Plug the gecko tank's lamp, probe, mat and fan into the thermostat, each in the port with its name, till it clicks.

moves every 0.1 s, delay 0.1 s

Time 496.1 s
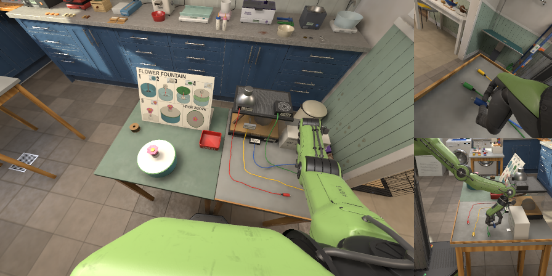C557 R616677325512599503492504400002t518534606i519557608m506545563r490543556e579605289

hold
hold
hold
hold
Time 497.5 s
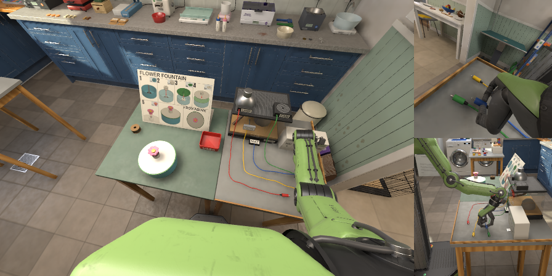C557 R614682313524597504492506400002t518534606i519557608m506545563r490543556e577618272

R499508497497500503500
R499506498498500502500t500506498i501493496
R499503499t500502499i500498498
R499501500499500501500t500499500i500501500
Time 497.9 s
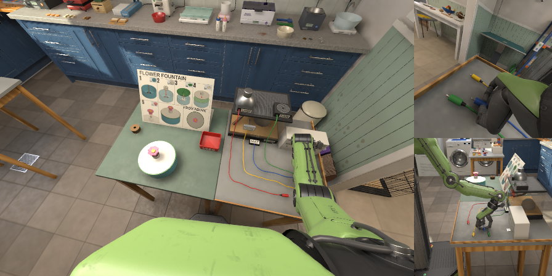C557 R614686310521598500492502400002t518534606i519557608m506545563r490543556e577618273

Rt500498500i500502500
Rt500496501i500503500
Rt500495500i500504500
Ri499505500m500499505r500498504
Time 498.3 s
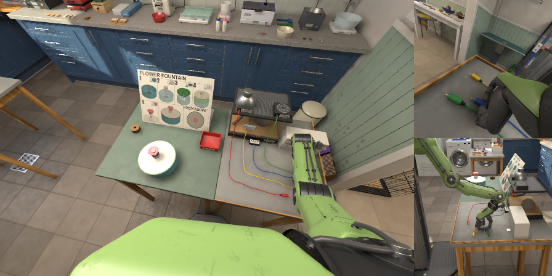C557 R614686310520598499492501400005t518532606i519559608m506545563r490543556e577617274

Rt499499500m500499506r500499505
Rm500500506r500499505
Rm500500506r500499506
Rm500500505
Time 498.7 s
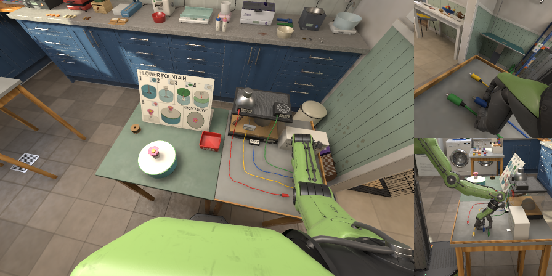C557 R613686310520598499492501400010t517529607i518564608m506544568r490542561e577617274

R500502500501500499500r500499504
R500505500m500500502
R500504499501500499500
hold
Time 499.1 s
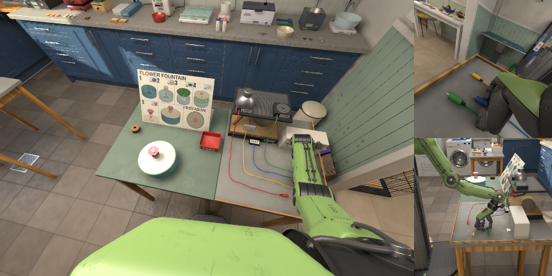C557 R614687311521598500492502400010t517529606i518565607m506544573r490540566e577617274

hold
Rt500504500i500496501
Rt500505500
Ri500496501
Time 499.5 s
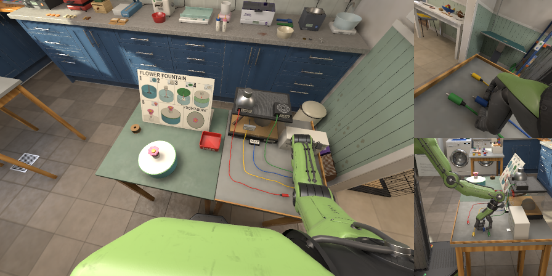C557 R614687311522598501492503400009t517529606i518564607m506544574r490540566e577618273

Ri500496500
Rt500502500
Rt500502500i500499500
Rt501503498i501495498
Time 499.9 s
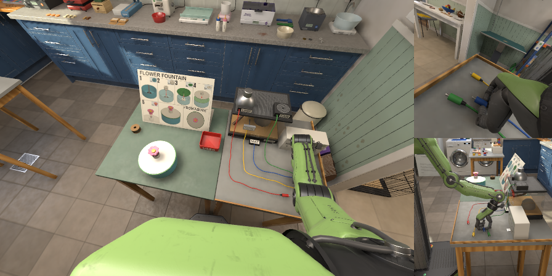C557 R614687311522598501492503400004t517533607i518560608m506544574r490540566e577618273

Rt502513493i503487493m500500497r500500497
Rt503521487i505480487
R500502499i503481488m500500497r500500497
Rt502518490i501483490m500500497r500500497
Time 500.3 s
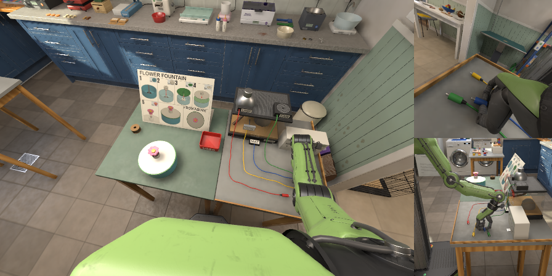C557 R614687311522598501492503400001t518535605i521557606m506544572r490540564e577618273

Rt502516492i503485492m500500497
Rt502515492m500500497r500500497
Rt502514493i502486493m500500497r500501497
Rt502513494i503488494m500500497
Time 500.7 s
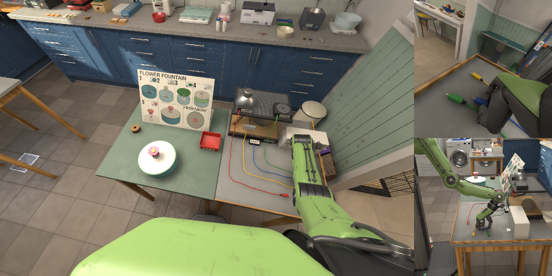C557 R614687311522598501492503400000t518535605i519557607m506544568r490540561e577618273

Rt501512495i502489495m500500497r500501497
Rt501511495m500500497
R500501499499501500500t501510496i502491496m500501498r500501498
R501497500497503501500t501509496
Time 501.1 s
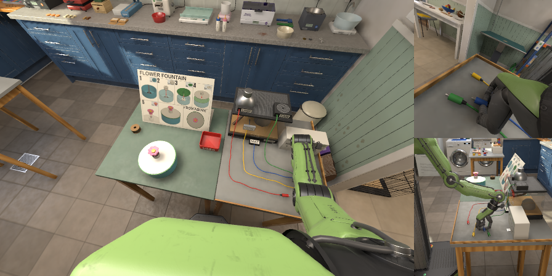C557 R614687311522598501492503400001t517535606i519557607m507544564r490542557e577618273

R502492502494504504500m500501499r500501499
R502485504491504507500t501507497i501493497
R500480506491502511500t501504498i500495498
R498480510494497514500t501503499i500496499m500500501r500500501
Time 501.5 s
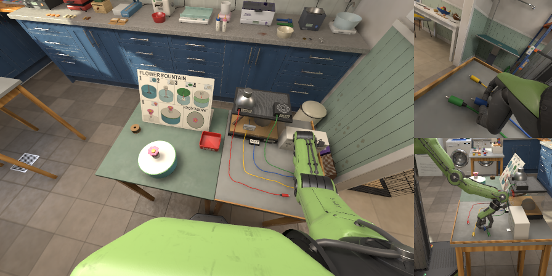C557 R614684311516598492487494401002t517534606i519558608m506545563r490543556e578612281

R497484512498491515500m500499502r500500502
R499492512503486512500t500503499i500496498m500499503r500499503
R502498512507483508500m500499503
R503501510509482503500r500499502
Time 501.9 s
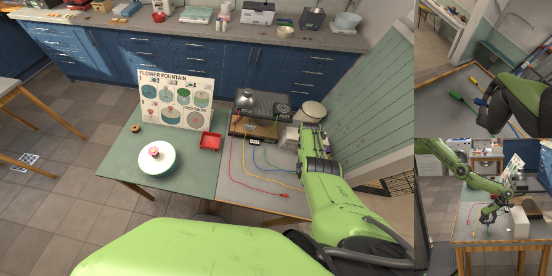C557 R613677316497599489501489401002t517534607i519558609m506544565r490542557e580605288

R502502509511483499500i501497498m500500502
R498500506512482497500r500500501
R495497504512481497500
R491494502512480498500i501496498
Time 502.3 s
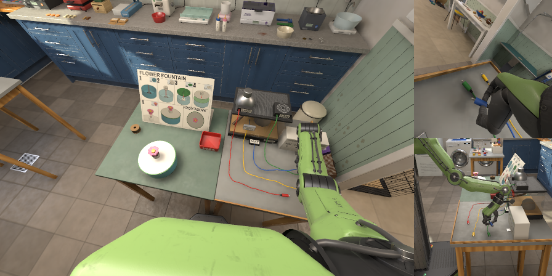C557 R613678320497600504527505404003t517533607i519558608m506544567r490541559e579614277

R488492502511479499500t501505498i501495498m500500499
R486493503510477500500r500500499
R487495506510474500500m500500498
R489498510509471500500i500496498r500501498
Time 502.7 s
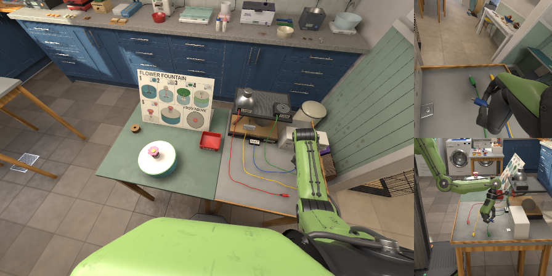C557 R609675321495598519556519420002t517533607i519558608m506544567r490542560e578622261

R490500513508469500500t501504498r500500499
R490501514507470499500
R491502514506472499500t500504498m500500501r500500501
R492503511504477498500r500500501
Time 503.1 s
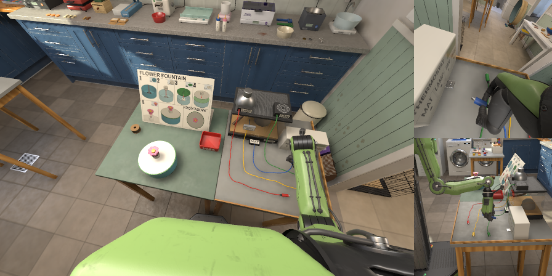C557 R604674326484595527585527455002t518533607i518558608m506544565r490542558e578625252

R494502508503484498500
R496501504502492499500m500500501
R498500502501497500500r500500501
hold
